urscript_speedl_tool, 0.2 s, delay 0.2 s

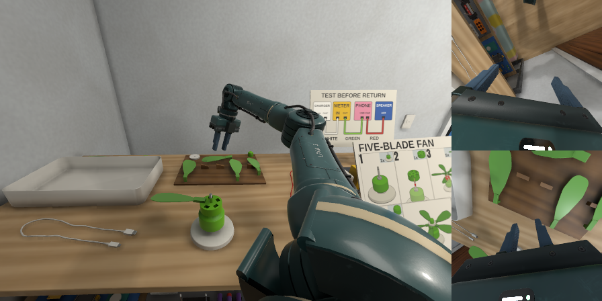R -24 276 645, -24 97 -5, 80 23 55, 34. L -484 140 10, 0 100 0, -57 0 -82, 110. Base. Head -55 24. Camera 427, 0 41 91, 100 0 0

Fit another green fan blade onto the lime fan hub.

speedl(in_tool([0.115, 0.056, 0.059, -0.13, 0.51, 1.86]), a=5) # right
rq_move(176) # right
speedl(in_tool([0.000, 0.000, 0.000, 0.00, 0.00, 0.00]), a=5) # left
rq_move(0) # left
set_base([0.000, 0.000, 0.00])
set_head([0.00, 0.00])
